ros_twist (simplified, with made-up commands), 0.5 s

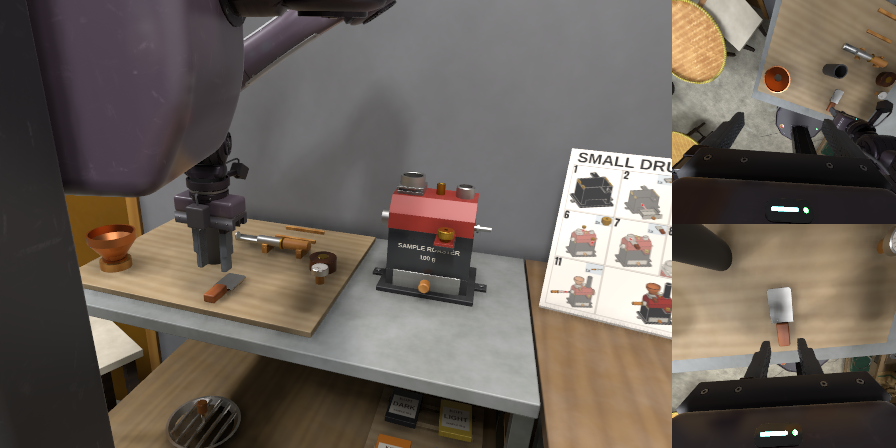R 382 -1 82, 0 1 -100, -27 -96 0, 37. L 462 213 352, 0 0 -100, 0 -100 0, 110. Base. Camera -336 -255 439, 93 6 -36, 7 -100 2

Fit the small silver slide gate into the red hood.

right_twist: {linear: {x: 0.001, y: 0.001, z: -0.040}, angular: {x: -0.02, y: -0.01, z: 0.02}}
right_gripper: {position: 0.037}
left_twist: {linear: {x: 0.000, y: 0.000, z: 0.000}, angular: {x: 0.00, y: 0.00, z: 0.00}}
left_gripper: {position: 0.110}
cmd_vel: {linear: {x: 0.000, y: 0.000}, angular: {z: 0.000}}
